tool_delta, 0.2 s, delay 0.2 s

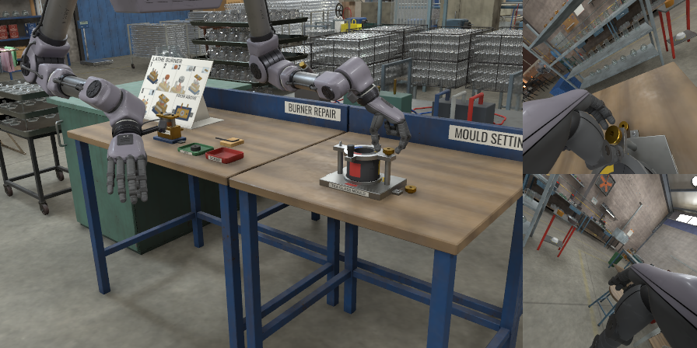R -276 410 1050, 5 95 -29, 21 -30 -93, 96, tips 15 -12 123, 26 105 124, 5 106 125, -16 106 122, -40 102 103. L 329 425 1375, -1 100 0, -96 -1 29, 37, tips 15 -21 124, 23 -73 125, 5 -73 126, -11 -40 66, -27 -38 59. Base. Camera 552, -1 33 94, 100 4 0

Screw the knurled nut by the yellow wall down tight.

R500500500500500500500 L501500499501500402499t500501500i500499500m500500500r500500500l500500500 B500500500
